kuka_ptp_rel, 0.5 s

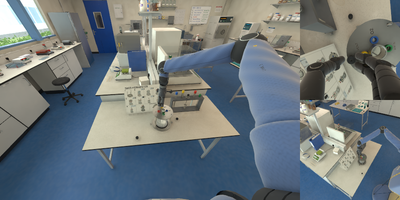R joints 105 30 -122 92 -65 12 -8, 836 -206 1005, 0 0 -100, -93 36 0, 28, tips 0 -26 176, 15 24 178, -15 25 178. Torso joints 820. Base. Camera 143 -16 1645, 76 -9 -65, -12 -99 0

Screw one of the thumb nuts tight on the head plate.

PTP_REL {A1 4.16, A2 -2.61, A3 -7.80, A4 1.04, A5 6.94, A6 3.13, A7 -52.28}
GRIP(28.0)
SET_torso({t1 1.6})
